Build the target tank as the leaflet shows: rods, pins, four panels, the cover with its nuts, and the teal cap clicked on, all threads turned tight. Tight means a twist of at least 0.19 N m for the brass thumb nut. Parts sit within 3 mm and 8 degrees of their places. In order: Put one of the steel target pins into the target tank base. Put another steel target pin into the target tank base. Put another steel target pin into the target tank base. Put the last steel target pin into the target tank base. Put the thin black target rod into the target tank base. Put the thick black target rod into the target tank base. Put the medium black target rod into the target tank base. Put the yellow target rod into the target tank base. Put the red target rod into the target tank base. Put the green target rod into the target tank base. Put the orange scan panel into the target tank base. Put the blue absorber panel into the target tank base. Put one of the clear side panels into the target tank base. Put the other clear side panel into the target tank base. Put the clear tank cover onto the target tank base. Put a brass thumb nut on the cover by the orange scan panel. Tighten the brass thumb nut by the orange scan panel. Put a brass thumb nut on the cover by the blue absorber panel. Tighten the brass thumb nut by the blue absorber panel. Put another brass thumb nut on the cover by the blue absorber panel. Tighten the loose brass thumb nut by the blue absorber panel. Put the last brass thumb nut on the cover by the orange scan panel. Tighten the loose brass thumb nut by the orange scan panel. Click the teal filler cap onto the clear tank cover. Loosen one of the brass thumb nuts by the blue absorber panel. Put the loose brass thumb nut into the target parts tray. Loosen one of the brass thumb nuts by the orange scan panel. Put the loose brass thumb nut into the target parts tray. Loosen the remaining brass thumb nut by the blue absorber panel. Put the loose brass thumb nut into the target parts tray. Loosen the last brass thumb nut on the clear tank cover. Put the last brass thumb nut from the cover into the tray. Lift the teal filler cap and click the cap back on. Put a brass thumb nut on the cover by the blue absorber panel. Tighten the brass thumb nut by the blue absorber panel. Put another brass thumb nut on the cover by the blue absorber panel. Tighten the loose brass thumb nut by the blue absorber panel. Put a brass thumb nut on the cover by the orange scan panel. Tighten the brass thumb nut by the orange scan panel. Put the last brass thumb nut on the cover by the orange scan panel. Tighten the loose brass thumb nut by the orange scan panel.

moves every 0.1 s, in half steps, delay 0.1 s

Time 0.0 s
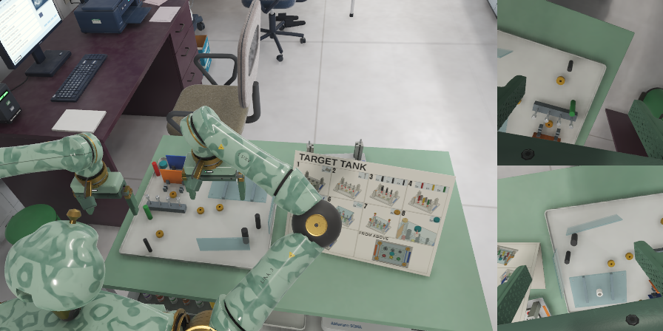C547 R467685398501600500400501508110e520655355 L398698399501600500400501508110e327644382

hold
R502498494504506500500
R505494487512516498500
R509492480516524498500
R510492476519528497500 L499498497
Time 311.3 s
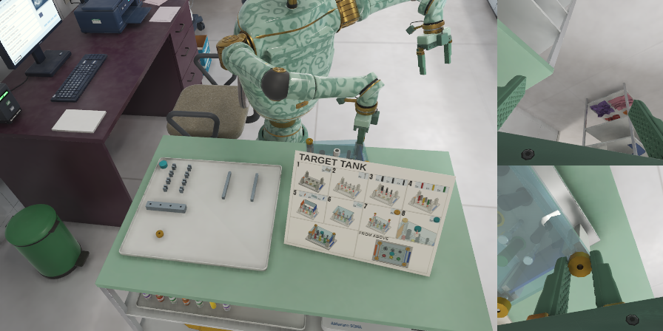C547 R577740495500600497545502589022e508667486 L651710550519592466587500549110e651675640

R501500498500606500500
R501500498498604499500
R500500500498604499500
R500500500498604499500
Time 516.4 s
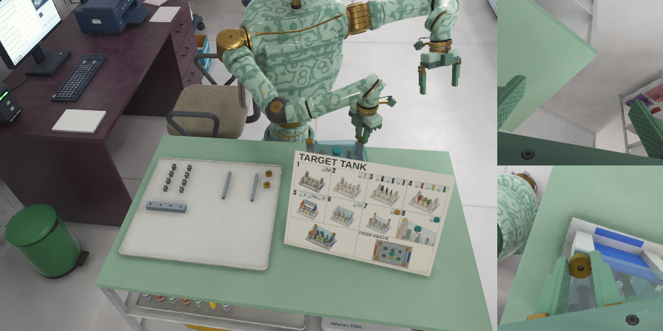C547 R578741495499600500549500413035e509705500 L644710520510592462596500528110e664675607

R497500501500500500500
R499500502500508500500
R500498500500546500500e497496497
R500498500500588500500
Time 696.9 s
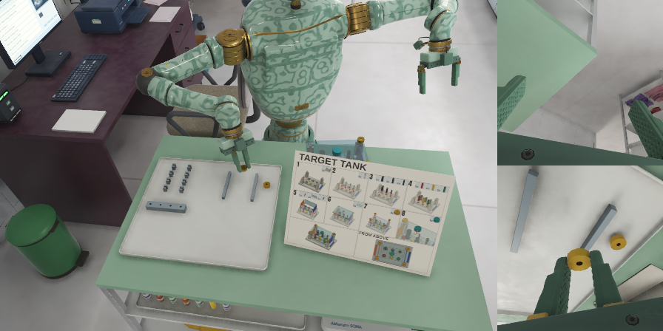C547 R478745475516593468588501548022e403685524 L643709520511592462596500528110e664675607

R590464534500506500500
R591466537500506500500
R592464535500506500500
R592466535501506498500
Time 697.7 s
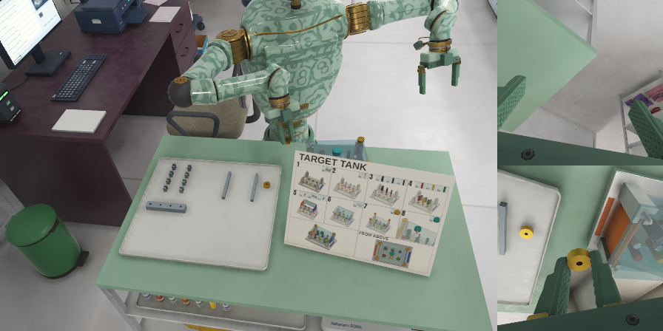C547 R517730489513593465592502539022e436676493 L643710520511592463596500528110e664675607

R574476530501504498500
R561488524
R543504516500502500500
R522520509
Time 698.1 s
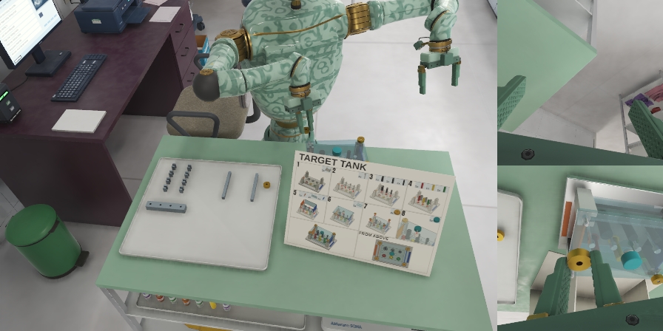C547 R532726495512593465593502536022e457667488 L644710520511592463596500528110e664675607

R507522503
R501512503501500498500
R499502502
hold
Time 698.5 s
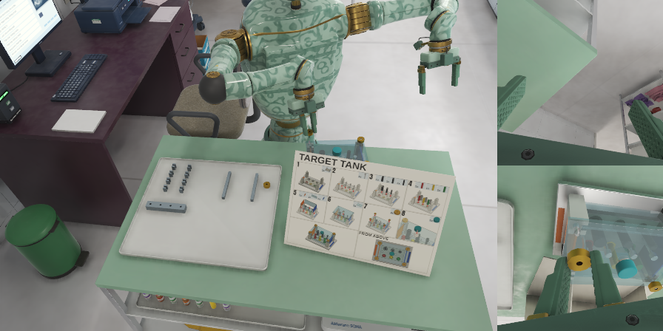C547 R534730496512593465593502536022e461669487 L643710520510592463596500528110e664675607

hold
R500512500
R500526500
R500534500498500499500
R500532500
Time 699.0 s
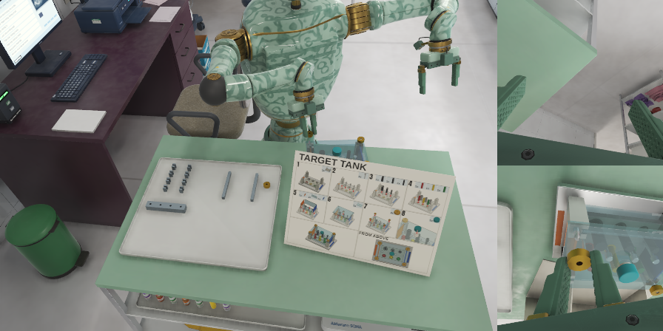C547 R534732495512593465593502536022e461671486 L644710520510592463596500528110e664675607

R500524500
R500516500
hold
hold
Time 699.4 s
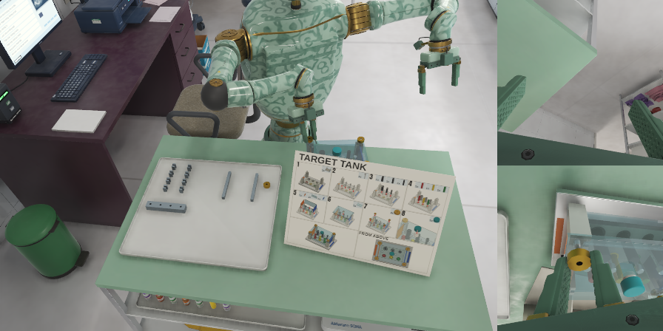C547 R534738495512593464593502536022e462675486 L644710520510592462596500528110e664675607

hold
R498502499
R498504499499500502517
hold
R500502500500500500500
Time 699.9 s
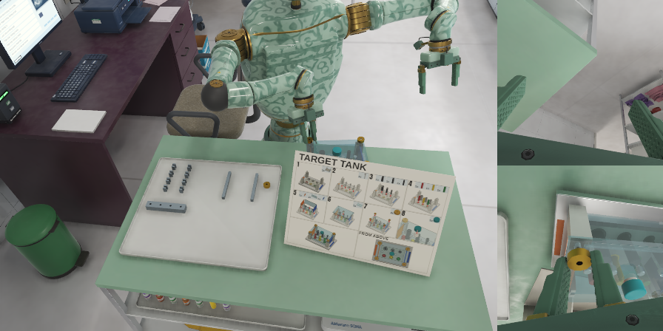C547 R534739495512593464593502536036e462676486 L644710520510592462596500528110e664675607

hold
R499498502
R499488502
R499478502502500501500
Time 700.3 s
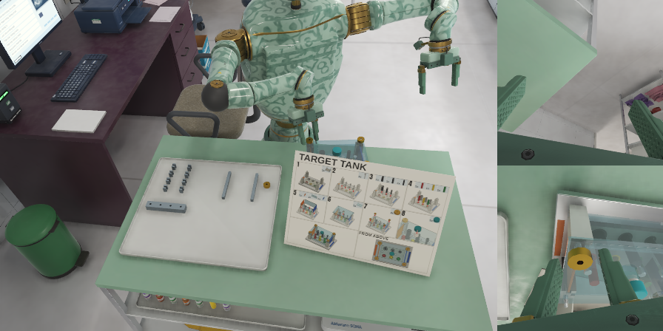C547 R534739495512593464593502536039e462676486 L644710520510592463596500528110e664675607

R498480504512500503500
R498486506523500508500
R497488507532500511500
R499488508535500510500
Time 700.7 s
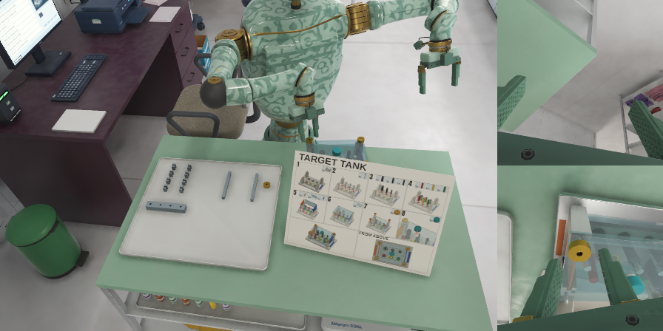C547 R534735496509596472593502536039e461673486 L643710520510592462596500528110e664675607

R500490504535500510500
R502492501530494511500
R502496501518456508500
R500500500506414502500e503538497
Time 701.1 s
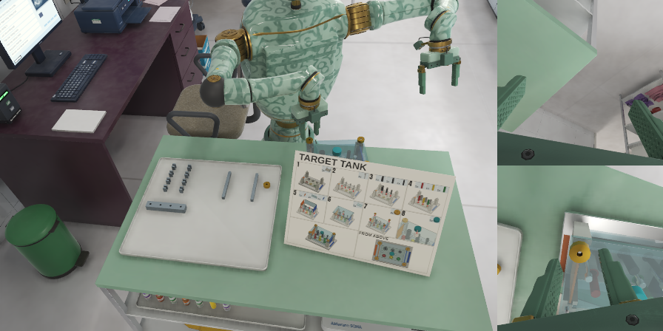C547 R533733497501600497593500538039e462672486 L643710520511592463596500528110e664675607

R498500499498396499500
R498500499498392499500
R499500502498392499500
R499500502497392501500e504540500
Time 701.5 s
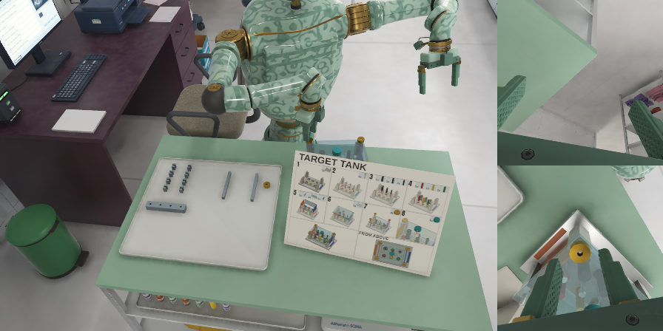C547 R533733497500600500546500589039e462680486 L643710520510592463596500528110e664675607

R500500500497392501500
R500500500498392499500
R500500500498392499500e505540504
R499500502498392499500
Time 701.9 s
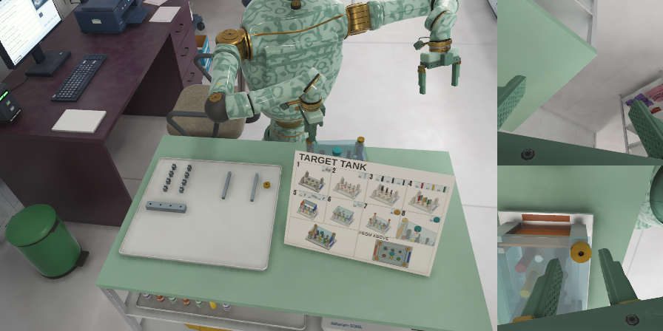C547 R534733497500600500467500594039e463688486 L644710520510592463596500528110e664675607

R499500502498392499500
R497500501498392499500e508540506
R498498499498392499500
R500500500496392498500
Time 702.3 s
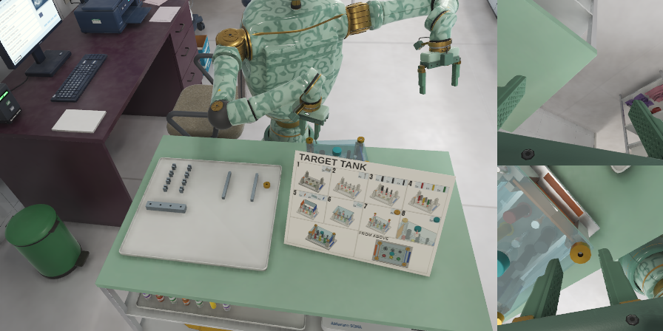C547 R534733497500600501409500541039e464696487 L644710520510592463596500528110e664675607

R500500500496394498500e504506502
R499500502497394501500e499492497
R500498500497396501500e501492498
R500498500498400499500e500502500
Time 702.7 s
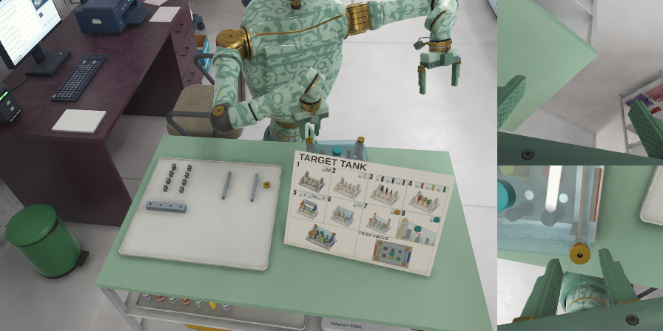C547 R534733497500600500407500462039e465699488 L644710520510592463596500528110e664675607

R500500500498412499500e497502501
R497500501500428500500
R499498502500446500500e500502500
R499500502500462500500
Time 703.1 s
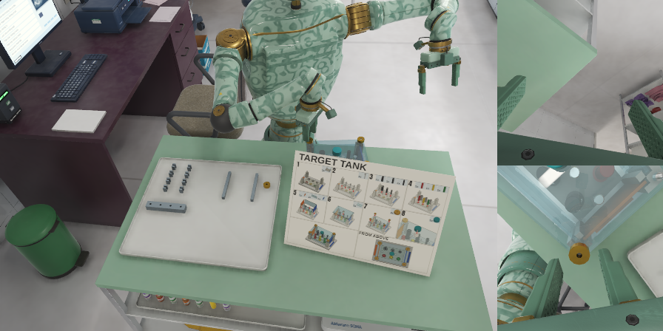C547 R534733497500600500450500414039e465700488 L644709520510592462596500528110e664675607

R500500500500480500500e498496499
hold
hold
hold
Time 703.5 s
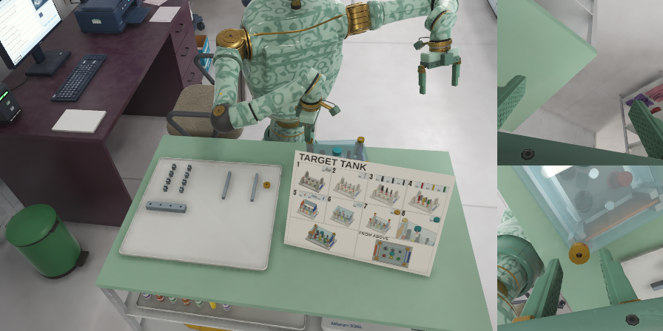C547 R534733497500600500466500406039e465699488 L644709520510592462596500528110e664675607

R499508502500508500500
R499518502499512502500
R499524502499510502500
R499522502499506502500
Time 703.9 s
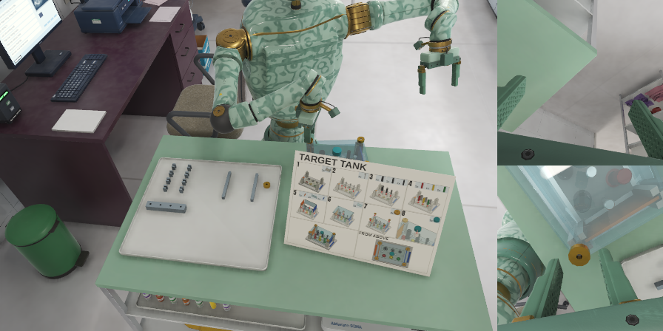C547 R534735497499600500462500408039e465700488 L644710520510592463596500528110e664675607

R500518500
R500514500
hold
R499502502
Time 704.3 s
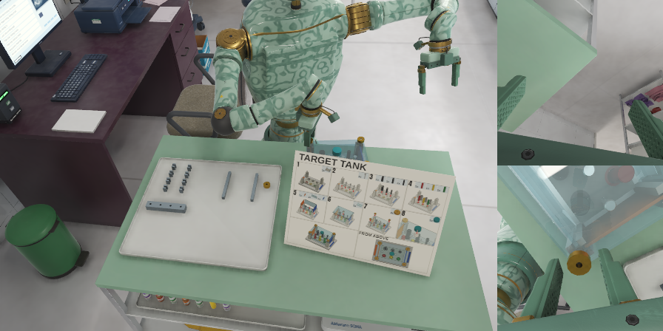C547 R534740497498600500459499409039e465703489 L644710520510592463596500528110e664675607

hold
R500500500500500500461
hold
hold
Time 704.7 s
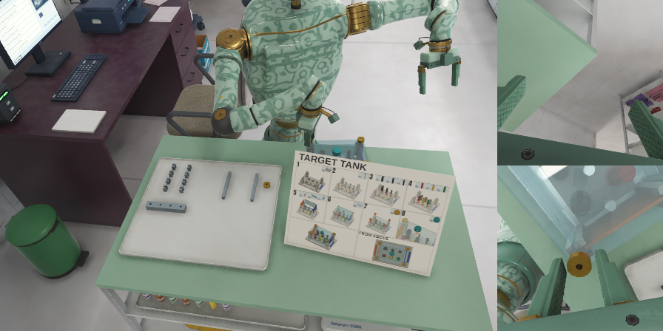C547 R534740497498600500460499409022e465703489 L644710520510592462596500528110e664675607

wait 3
R500498500
hold
R500500500
R500500500500508500500
R500502500500546500500
R500502500500588500500
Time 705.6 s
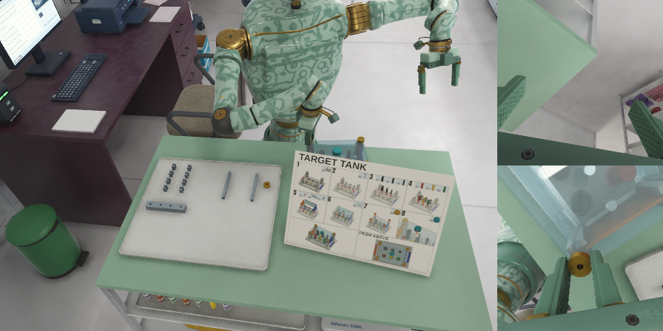C547 R534740497498600500458499409022e465703489 L643710520510592462596500528110e664675607

R500502500500606500500e492470492
R500502500500608500500
R500502500500608500500
R500502500500610500500
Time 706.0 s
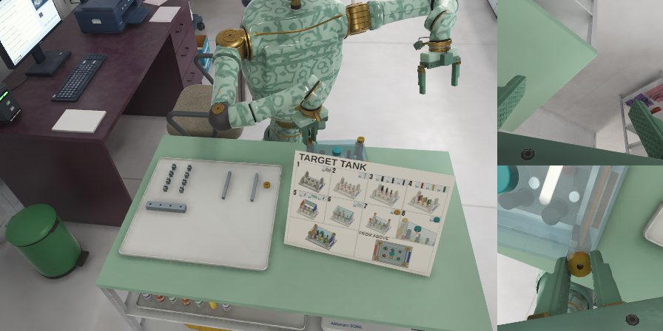C547 R534740497499600500408499460022e463696487 L643710520510592463596500528110e664675607

R500502500500610500500e497468497
R500502500500608500500
R500502500500608500500
R500502500500608500500
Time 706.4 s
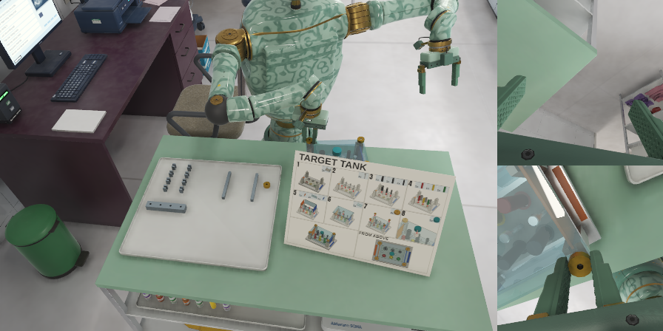C547 R533740497499600500409499540022e462688486 L643709520511592462596500528110e664675607

R500502500502610501500e501470498
R500502500502610501500
R500502500500608500500
R500502500500608500500
